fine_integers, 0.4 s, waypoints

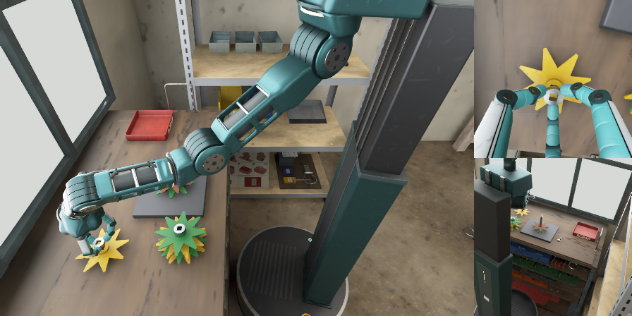R 572 346 866, 0 0 -100, -100 9 0, 25, tips 0 -20 153, 19 11 152, -18 10 152. Base. Camera 118 628 1518, 17 -72 -67, -97 -23 0
57169,34619,86554,-21216,23165,-76,2470,0,-1997,15279,1857,1072,15201,-1778,1027,15179,0,0,0

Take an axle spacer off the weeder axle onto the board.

57179,34597,84947,-21370,23019,-76,951,0,-1001,14877,863,176,14612,-944,486,14788,-12,0,-4
